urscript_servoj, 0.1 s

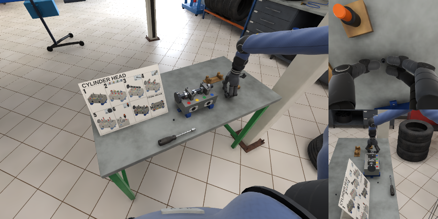R joints 100 56 -126 80 -63 10 -60, 791 -614 822, -1 0 -100, -100 9 1, 12, tips 0 -18 157, 15 17 159, -15 17 159. Torso joints 728. Base. Head -12 49. Camera 133 -25 1540, 64 -13 -76, -21 -98 0
servoj([1.7414, 0.9789, -2.2063, 1.3901, -1.1027, 0.1735, -1.0532])
rq_move(235)
set_thumb([0.000, -0.018, 0.157])
set_index([0.015, 0.017, 0.159])
set_middle([-0.015, 0.017, 0.159])
set_torso([0.728])
set_base([0.000, 0.000, 0.0000])
set_head([-0.2088, 0.8546])

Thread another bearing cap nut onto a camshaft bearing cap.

servoj([1.7384, 0.9783, -2.2055, 1.3893, -1.0995, 0.1724, -1.0505])
rq_move(227)
set_thumb([0.000, -0.020, 0.158])
set_index([0.015, 0.019, 0.160])
set_middle([-0.015, 0.019, 0.161])
